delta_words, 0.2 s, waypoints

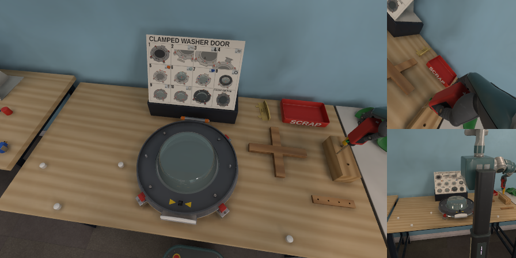R 590 543 364, 9 100 1, -6 0 100, 33, tips 31 23 124, 20 73 126, 2 70 125, -12 65 121, -27 88 110. Base. Camera 1605, 0 82 57, 100 1 0

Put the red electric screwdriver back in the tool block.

R right 40 near 18 cw 3 close 15t495527492i501480495m501493497r500500500l500501500
